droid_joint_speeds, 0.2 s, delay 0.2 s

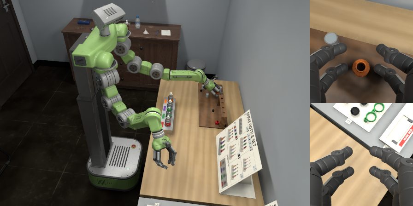R joints 44 8 63 64 39 -125 139, 487 -613 200, 36 -45 -82, -78 -63 1, 25, tips 18 -20 147, 18 20 147, -18 21 147, -18 -21 146. L joints 0 30 33 32 0 -58 126, 821 250 39, 71 21 -67, 27 -96 -1, 44, tips 18 30 146, 18 -30 146, -18 -30 146, -18 29 146. Torso joints 667. Base. Camera 503 -1387 1254, -8 76 -65, 99 13 2

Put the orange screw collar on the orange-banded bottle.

[0.00, 0.00, 0.00, 0.00, 0.00, 0.00, 0.00, 0.80, 0.000, 0.000, 0.000, 0.000, 0.000, 0.000, 0.000, 0.000, 0.000, 0.000, 0.000, 0.000, 0.00, 0.00, 0.00, 0.00, 0.00, 0.00, 0.00, 0.83, 0.000, -0.038, 0.000, 0.000, 0.036, 0.000, 0.000, 0.036, 0.000, 0.000, -0.037, 0.000, 0.000, 0.000, 0.000, 0.00]
